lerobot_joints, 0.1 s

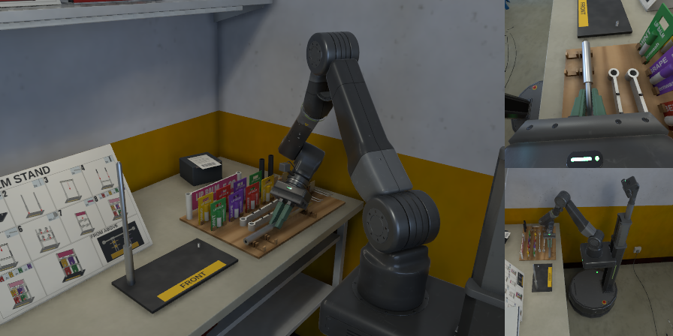R joints 30 53 87 42 70 37, 456 -120 31, 4 71 -71, 100 -6 0, 11. Torso joints 467. Base. Camera -225 885 708, 56 -73 -38, -79 -61 1
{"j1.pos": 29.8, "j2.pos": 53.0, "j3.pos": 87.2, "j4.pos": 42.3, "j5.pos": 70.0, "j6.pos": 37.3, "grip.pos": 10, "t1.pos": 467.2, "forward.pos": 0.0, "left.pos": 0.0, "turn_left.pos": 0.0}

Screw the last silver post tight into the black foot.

{"j1.pos": 29.1, "j2.pos": 49.3, "j3.pos": 88.1, "j4.pos": 41.2, "j5.pos": 70.6, "j6.pos": 39.2, "grip.pos": 0, "t1.pos": 467.4, "forward.pos": 0.0, "left.pos": 0.1, "turn_left.pos": 0.0}
